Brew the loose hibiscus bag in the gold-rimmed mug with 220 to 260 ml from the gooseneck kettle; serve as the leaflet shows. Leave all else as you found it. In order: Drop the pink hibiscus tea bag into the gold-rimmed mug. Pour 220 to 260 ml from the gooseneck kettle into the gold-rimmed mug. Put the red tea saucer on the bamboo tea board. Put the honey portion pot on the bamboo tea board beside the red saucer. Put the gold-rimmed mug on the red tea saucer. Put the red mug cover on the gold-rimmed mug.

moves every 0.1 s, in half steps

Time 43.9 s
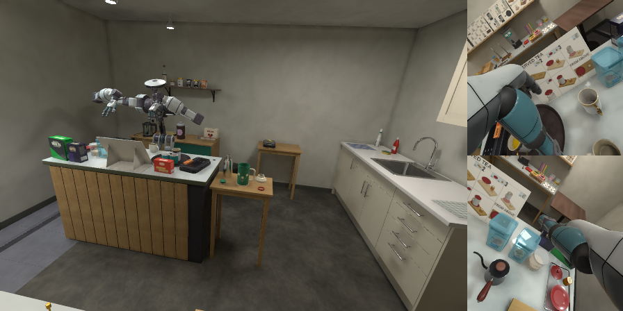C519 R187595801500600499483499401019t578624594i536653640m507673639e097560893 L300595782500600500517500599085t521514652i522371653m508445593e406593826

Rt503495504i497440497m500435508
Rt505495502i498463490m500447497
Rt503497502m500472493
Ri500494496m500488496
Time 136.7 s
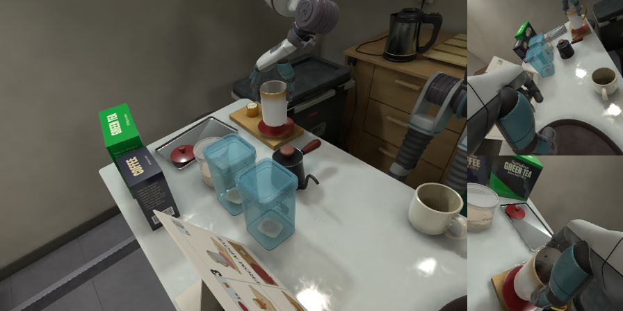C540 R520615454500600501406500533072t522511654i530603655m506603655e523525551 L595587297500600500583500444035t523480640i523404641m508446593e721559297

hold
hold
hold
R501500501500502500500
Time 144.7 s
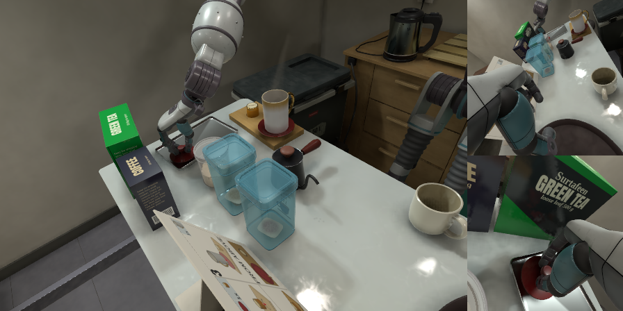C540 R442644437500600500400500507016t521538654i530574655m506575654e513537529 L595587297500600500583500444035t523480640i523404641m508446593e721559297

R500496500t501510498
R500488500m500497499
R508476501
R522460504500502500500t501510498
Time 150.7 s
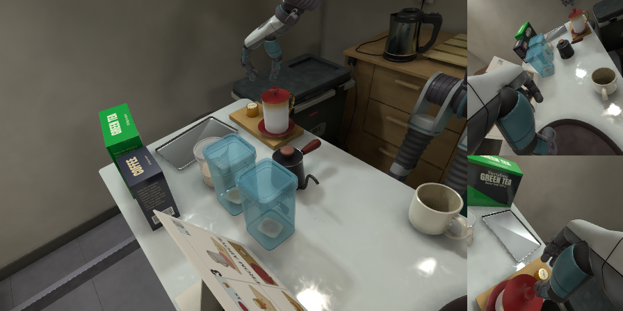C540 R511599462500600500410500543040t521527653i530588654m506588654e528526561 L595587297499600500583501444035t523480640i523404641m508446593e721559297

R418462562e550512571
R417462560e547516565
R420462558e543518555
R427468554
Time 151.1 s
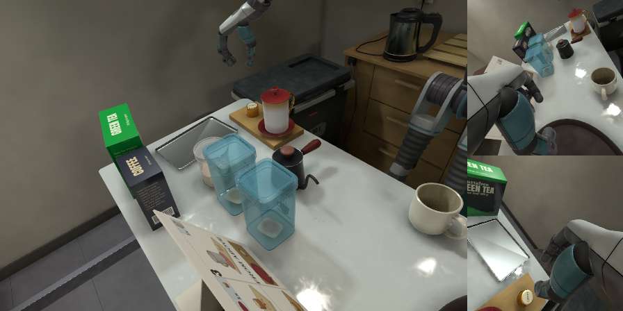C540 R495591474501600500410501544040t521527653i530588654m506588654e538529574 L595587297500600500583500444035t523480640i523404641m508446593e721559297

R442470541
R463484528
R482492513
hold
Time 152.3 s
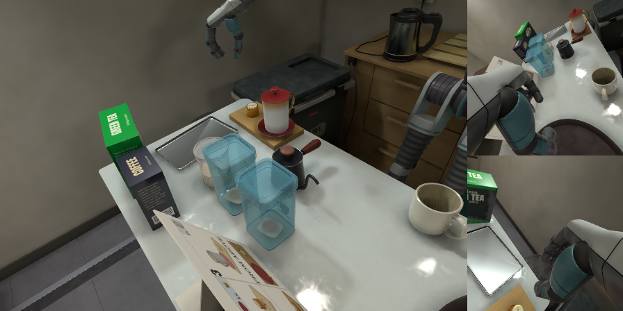C540 R488588479500600500410500544040t521527653i530588654m506588654e542531579 L595587297500600500583500444035t523480640i523404641m508446593e721559297

hold
hold
hold
hold
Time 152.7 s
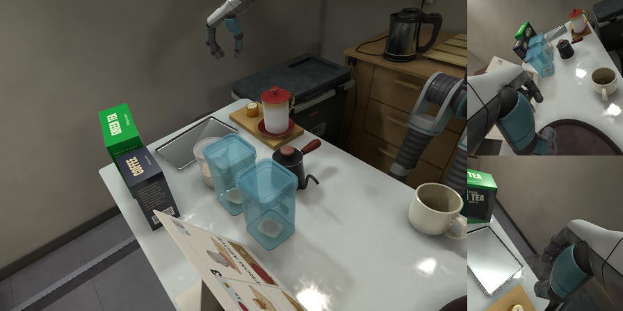C540 R488588479500600500410500544040t521527653i530588654m506588654e542531579 L595587297500600500583500444035t523480640i523404641m508446593e721559297

hold
hold
hold
hold
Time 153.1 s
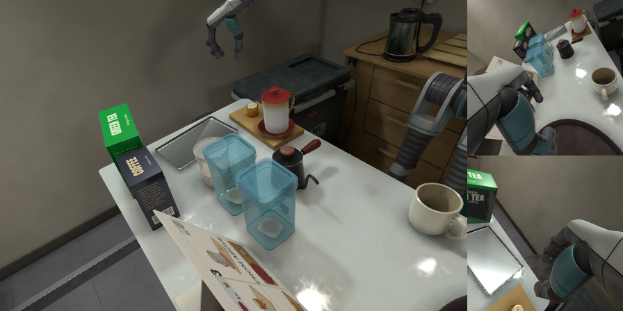C540 R488588479500600500410500544040t521527653i530588654m506588654e542531579 L595587297500600500583500444035t523480640i523404641m508446593e721559297

done
